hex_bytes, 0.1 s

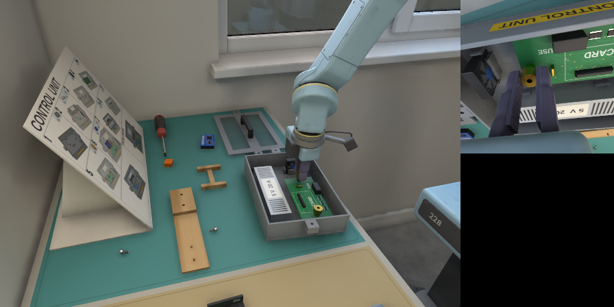R 167 448 572, 0 100 -1, 20 -1 -98, 15. Base. Camera 495, 0 57 82, 100 -1 0

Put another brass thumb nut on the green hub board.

7EE800800802801A96FE0800800800
